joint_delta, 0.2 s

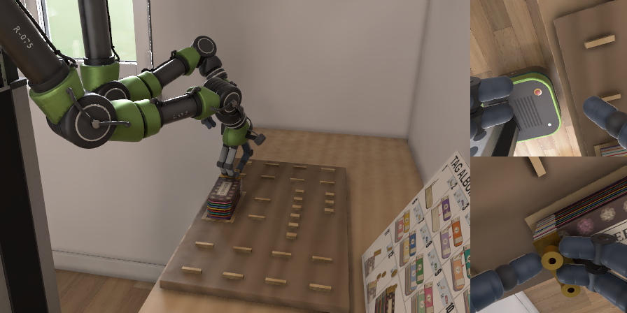R joints -55 23 71 11 -55 164, 411 273 82, 0 0 -100, -38 -93 0, 10, tips 0 -13 130, 12 16 131, -12 13 131. L joints 59 -6 116 40 -99 110, 319 483 131, 0 0 -100, 93 -36 0, 53, tips 0 36 133, 12 -35 134, -12 -35 134. Torso joints 732. Base. Camera 638 -836 583, -19 91 -37, 98 21 1

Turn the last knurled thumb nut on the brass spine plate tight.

R498499501489505516506t500496500i500503500m500503500 L500500499500500500500t500500500i500500500m500500500 B500500500
